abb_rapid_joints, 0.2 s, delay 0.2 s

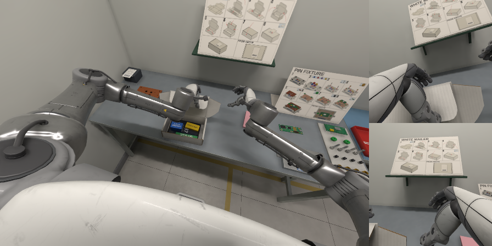R joints 35 41 -56 105 -5 -45 107, 702 -85 1034, 38 56 -74, 93 -21 32, 75, tips 11 5 134, 25 96 135, 6 96 135, -12 97 132. L joints 59 48 -88 114 3 -70 125, 664 96 1012, 33 -27 -90, -93 -28 -25, 79, tips 11 -2 133, 25 -97 135, 6 -97 135, -11 -97 132. Torso joints 854. Base. Head 16 55. Camera 126 20 1541, 55 16 -82, 28 -96 0
T_ROB_R: MoveAbsJ [35.4,41.1,-56.0,105.0,-5.2,-44.9,106.6], vmax, fine, tool0;
T_ROB_R: g_MoveTo 74.7;
T_ROB_R: Set_thumb [11.2,5.5,134.1];
T_ROB_R: Set_index [25.1,96.4,135.3];
T_ROB_R: Set_middle [6.2,96.4,135.4];
T_ROB_R: Set_ring [-11.6,97.0,131.7];
T_ROB_L: MoveAbsJ [59.5,48.3,-88.3,113.8,3.5,-70.4,125.3], vmax, fine, tool0;
T_ROB_L: g_MoveTo 78.8;
T_ROB_L: Set_thumb [10.7,-2.0,133.3];
T_ROB_L: Set_index [24.7,-96.8,135.1];
T_ROB_L: Set_middle [6.2,-97.2,135.0];
T_ROB_L: Set_ring [-11.1,-97.3,131.6];
Set_torso [853.9];
Set_base [0.0,0.0,0.0];
Set_head [16.5,55.0];

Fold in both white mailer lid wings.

T_ROB_R: MoveAbsJ [40.1,39.2,-63.7,100.9,-16.8,-48.4,97.7], vmax, fine, tool0;
T_ROB_R: g_MoveTo 74.9;
T_ROB_R: Set_thumb [11.1,5.9,134.1];
T_ROB_R: Set_index [25.1,96.6,135.3];
T_ROB_R: Set_middle [6.2,96.5,135.4];
T_ROB_R: Set_ring [-11.6,97.1,131.7];
T_ROB_L: MoveAbsJ [61.9,55.4,-88.4,125.5,7.2,-72.6,121.4], vmax, fine, tool0;
T_ROB_L: g_MoveTo 74.6;
T_ROB_L: Set_thumb [11.5,-5.8,134.1];
T_ROB_L: Set_index [24.7,-96.9,135.1];
T_ROB_L: Set_middle [6.1,-97.3,135.0];
T_ROB_L: Set_ring [-11.0,-97.3,130.8];
